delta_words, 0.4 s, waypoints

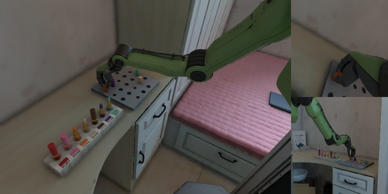R -152 548 679, 0 100 0, -75 0 66, 11, tips 15 35 123, 24 61 125, 6 61 125, -10 41 63. Camera 601, 4 67 74, 100 -6 0

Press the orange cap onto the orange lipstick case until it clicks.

R left 3 up 56 near 10 cw 1 close 11t502517494i498490497m500491496r500500496
